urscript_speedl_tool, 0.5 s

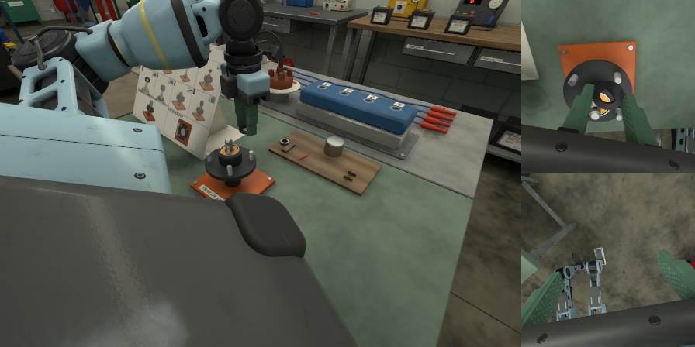R 401 122 -237, 0 100 0, 39 0 -92, 110. L -31 268 458, 0 100 0, 54 0 -84, 34. Base. Head 67 42. Camera 437, 0 67 74, 100 0 0

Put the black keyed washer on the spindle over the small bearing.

speedl(in_tool([0.000, 0.000, 0.000, 0.00, 0.00, 0.00]), a=5) # right
rq_move(0) # right
speedl(in_tool([-0.034, -0.016, -0.006, 0.00, 0.01, -0.04]), a=5) # left
rq_move(199) # left
set_base([0.000, 0.000, 0.000])
set_head([0.00, 0.00])
